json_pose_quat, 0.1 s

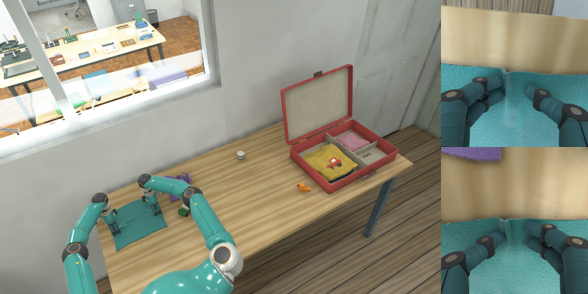R 668 -108 19, 1 0 -100, -100 1 -1, 29, tips 0 -23 145, 12 23 146, -12 23 146. L 670 115 19, 0 1 -100, 100 0 0, 27, tips 0 21 146, 12 -23 146, -12 -23 146. Base. Camera -422 -32 1334, 68 -31 -67, -48 -87 -9
{"right": {"position": [0.668, -0.108, 0.019], "rotation": [0.006, -0.702, 0.712, -0.005], "gripper": 0.029, "thumb": [0.000, -0.023, 0.145], "index": [0.012, 0.023, 0.146], "middle": [-0.012, 0.023, 0.146]}, "left": {"position": [0.670, 0.115, 0.019], "rotation": [0.001, -0.706, -0.708, -0.003], "gripper": 0.027, "thumb": [0.000, 0.021, 0.146], "index": [0.012, -0.023, 0.146], "middle": [-0.012, -0.023, 0.146]}, "base": [0.000, 0.000, 0.000]}

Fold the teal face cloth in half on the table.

{"right": {"position": [0.669, -0.109, 0.015], "rotation": [0.006, -0.702, 0.712, -0.006], "gripper": 0.020, "thumb": [0.000, -0.018, 0.145], "index": [0.012, 0.019, 0.146], "middle": [-0.012, 0.019, 0.146]}, "left": {"position": [0.671, 0.115, 0.015], "rotation": [0.001, -0.706, -0.708, -0.004], "gripper": 0.019, "thumb": [0.000, 0.016, 0.146], "index": [0.012, -0.019, 0.146], "middle": [-0.012, -0.019, 0.146]}}
